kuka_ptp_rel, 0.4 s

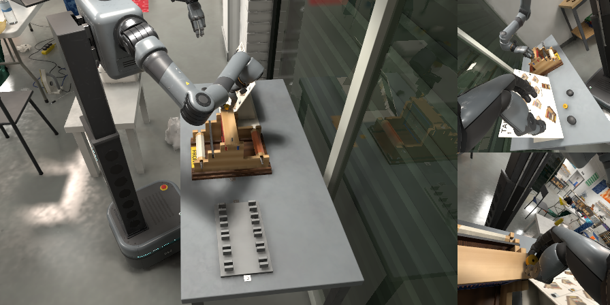R joints 11 62 -23 116 98 -90 -87, 389 -247 221, 1 2 -100, -56 83 1, 18, tips 17 28 123, 25 63 125, 6 62 124, -13 42 56. L joints 40 77 -39 105 120 -71 -72, 513 238 335, 7 -8 -99, 16 98 -7, 52, tips 17 -12 124, 27 -81 125, 6 -81 125, -13 -40 66. Torso joints 846. Base. Camera -241 -1259 1105, 38 60 -70, 85 -53 0

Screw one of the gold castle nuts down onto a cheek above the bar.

R: PTP_REL {A1 0.04, A2 -0.17, A3 -0.21, A4 -0.27, A5 -0.20, A6 0.06, A7 -0.18}
R: GRIP(2.8)
L: PTP_REL {A1 0.03, A2 -0.05, A3 -0.03, A4 -0.06, A5 -0.02, A6 -0.03, A7 0.00}
L: GRIP(51.9)
